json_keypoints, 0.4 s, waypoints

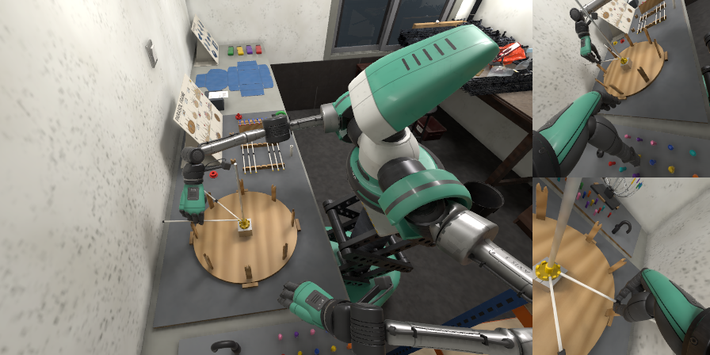R 658 18 126, 11 0 -99, 5 100 0, 0, tips 15 38 125, 16 56 126, 7 45 63, -10 42 56, -22 42 51. L 379 349 177, 0 1 -100, -57 82 1, 96, tips 15 12 123, 21 -106 124, 4 -106 125, -12 -107 122, -28 -104 102. Base. Camera 494 516 826, -8 -68 -73, -99 14 -2
{"right": {"points": [645.1, 18.5, 245.1, 657.5, 7.9, 125.8, 658.4, 27.9, 125.8], "thumb": [15.1, 37.6, 124.9], "index": [16.4, 55.6, 125.9], "middle": [6.5, 44.7, 63.2], "ring": [-9.9, 42.0, 56.3], "little": [-21.6, 41.5, 51.1]}, "left": {"points": [378.9, 348.2, 296.7, 345.8, 396.7, 177.0, 411.9, 301.3, 176.3], "thumb": [15.1, 12.0, 123.1], "index": [21.1, -105.7, 124.2], "middle": [4.0, -106.2, 125.3], "ring": [-12.5, -106.9, 121.6], "little": [-28.1, -104.4, 102.2]}, "base": [0.0, 0.0, 0.000]}

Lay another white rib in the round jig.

{"right": {"points": [640.1, 17.9, 237.0, 652.0, 7.5, 117.6, 653.2, 27.5, 117.6], "thumb": [16.3, 48.0, 121.7], "index": [17.7, 45.7, 123.0], "middle": [6.5, 44.7, 63.0], "ring": [-10.0, 41.9, 56.4], "little": [-20.9, 40.7, 51.7]}, "left": {"points": [378.0, 348.5, 296.6, 345.2, 396.5, 176.7, 412.4, 301.9, 176.6]}, "base": [-0.1, -0.4, 0.000]}
